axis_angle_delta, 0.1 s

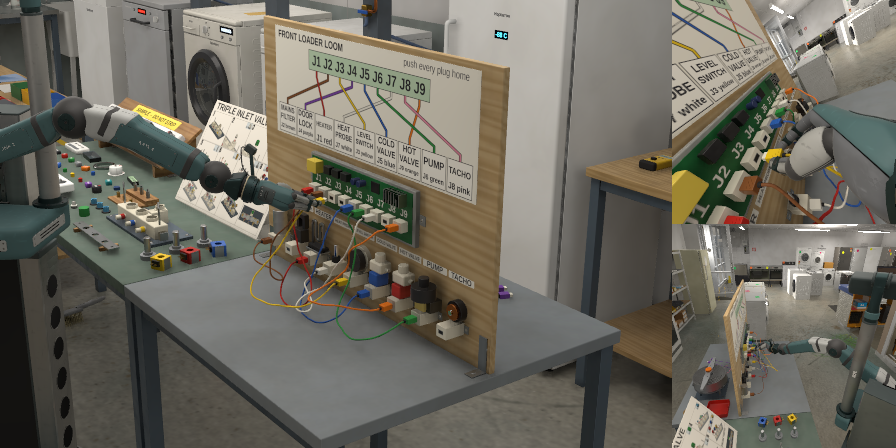R 7 864 256, -61 72 -32, 78 62 -8, 5, tips 15 33 124, 16 60 125, 6 45 62. Base. Camera 2240 1296 995, -93 -16 -33, -17 99 -1

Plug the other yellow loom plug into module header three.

position: -0.4 0.4 0.0; rotation: 0.99 0.17 0.00 0.5; gripper: 0.0; thumb: 0.1 1.5 -0.5; index: 0.2 -1.4 -0.5; middle: 0.0 0.0 0.0
base: 0.0 0.0 0.0
